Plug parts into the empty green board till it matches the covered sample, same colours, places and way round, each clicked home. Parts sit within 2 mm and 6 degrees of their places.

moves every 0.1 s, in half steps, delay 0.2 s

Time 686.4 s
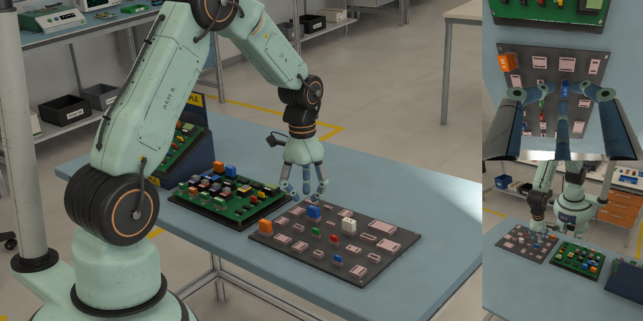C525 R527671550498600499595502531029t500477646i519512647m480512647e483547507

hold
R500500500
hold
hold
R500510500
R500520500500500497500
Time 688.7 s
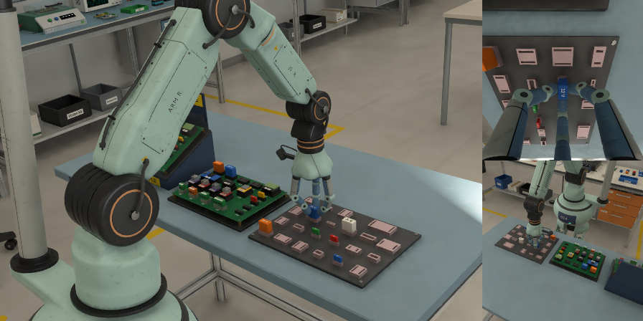C525 R529678549500600499596500528016t500484647i514508647m486508647e486551509

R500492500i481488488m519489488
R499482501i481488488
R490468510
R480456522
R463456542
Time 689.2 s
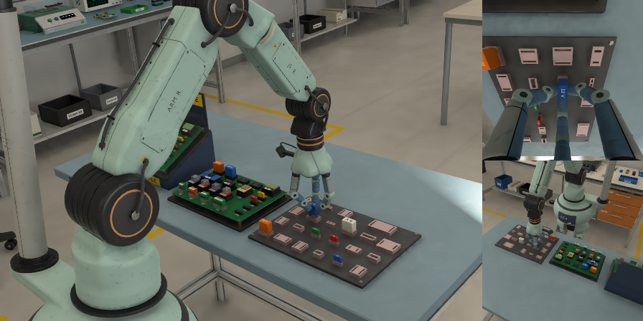C525 R528674550500600499596500528013t500485646i513508646m487507646e484549508

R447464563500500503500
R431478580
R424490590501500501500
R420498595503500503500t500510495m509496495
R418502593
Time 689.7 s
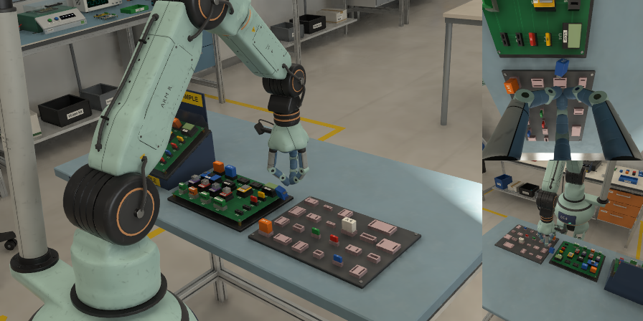C525 R513666567500600499596500528000t500490643i506505643m496500640e476547514

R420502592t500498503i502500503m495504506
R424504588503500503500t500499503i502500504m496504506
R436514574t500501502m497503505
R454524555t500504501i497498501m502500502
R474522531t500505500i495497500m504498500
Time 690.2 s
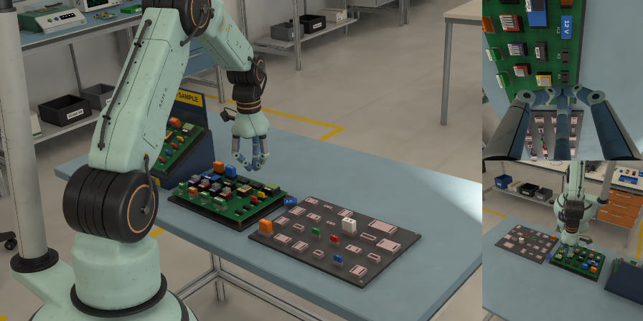C525 R492668591498600500596502528003t500490647i508505647m492504646e468554526

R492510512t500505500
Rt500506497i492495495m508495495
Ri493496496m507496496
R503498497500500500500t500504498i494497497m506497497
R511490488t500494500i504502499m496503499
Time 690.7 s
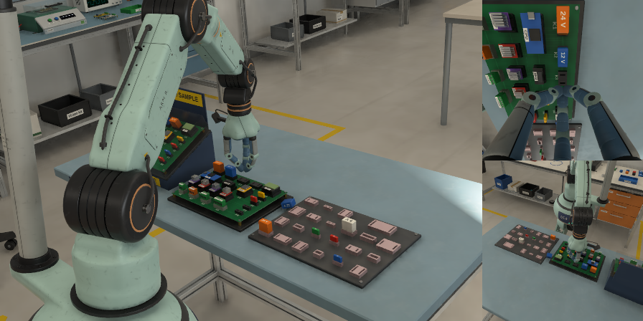C525 R489671595498600500596502528000t500493647i506504647m494503647e467556529

R525480474t500479500i518510500m482511500
R545468452499500499500t500476500i526515500m475515500
R564464431t500477499i522513500m478512500
R576472418499500499500
R578484417i505503499
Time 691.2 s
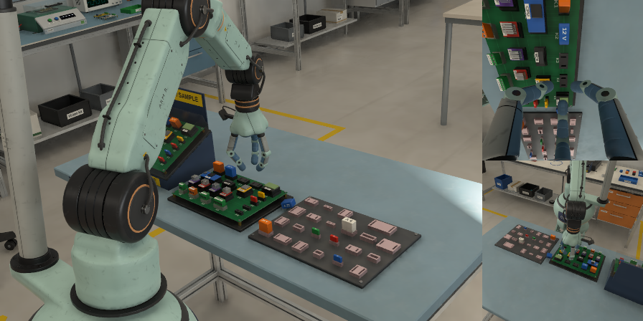C525 R498665585499600500596501528048t500468647i528516647m473516647e470550521

R567492428499500499500
R549500447
R529508469497500497500
R512510487
hold
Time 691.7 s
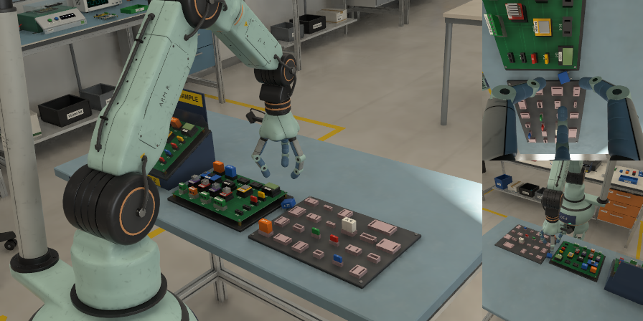C525 R514663569499600500596501528060t500462646i533519647m467519647e475546513

R500502500
hold
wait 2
R500494500
R501486501
R503488503
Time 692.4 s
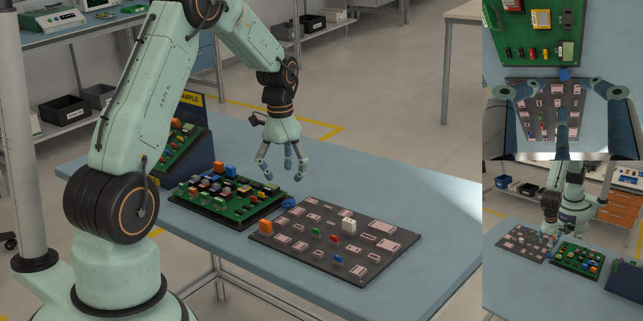C525 R514663568500600499596500528060t500462646i533519647m467519647e475546513

R503494506
R504508507
R504522507
R503526503
R501518501
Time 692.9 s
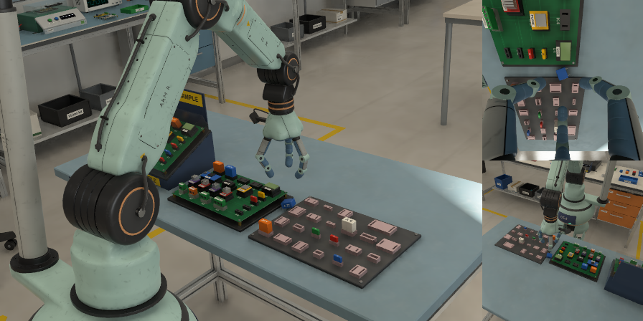C525 R515664570500600499596500528060t500462646i533519647m467519647e476548514

R500510500
hold
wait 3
Rt500504501i499500501m501500501
Rt500519503i493497503m504498504
Rt500540500i487496508m510494507
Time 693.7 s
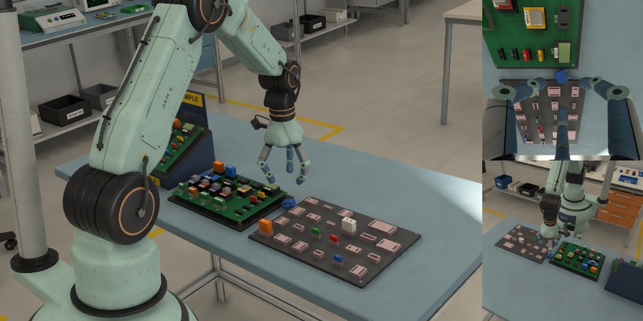C525 R515667570500600499596500528060t500462646i533519647m467519647e477549515

Rt500555490i483494507m514491507
Rt500550482i485495504m513492504
hold
Rt500514490
Rt500503497i496498499m503498499
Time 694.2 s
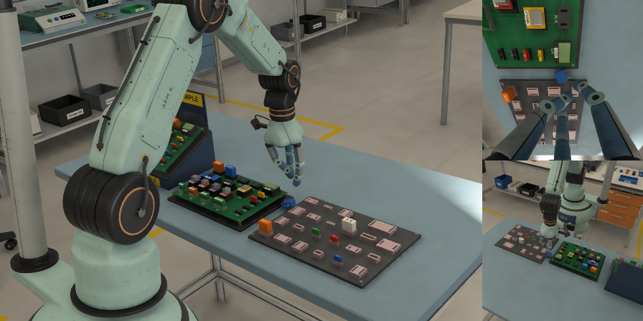C525 R515667570500600499596500528031t500525637i517514655m479511655e477549515

Rt500494504i491493491m510495490
Rt500483510i497495476m506497477
Rt500472514i505499461m499501461
Rt500478510i510503467m492505464
Rt500483509
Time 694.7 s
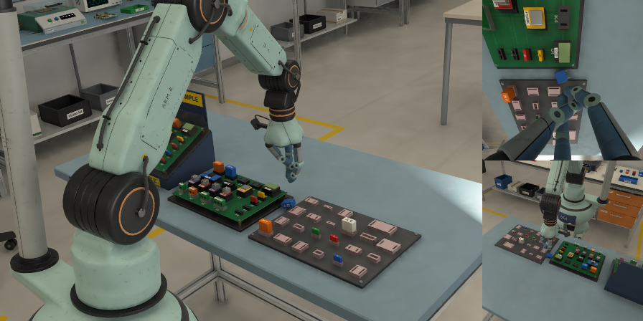C525 R515667570500600499596500528010t500522638i507505639m492504638e477549515

Rt500491504i501502488m498504493
Rt500494502i502501494m498502497
Ri502501497
R494500495t500497501
R487502485
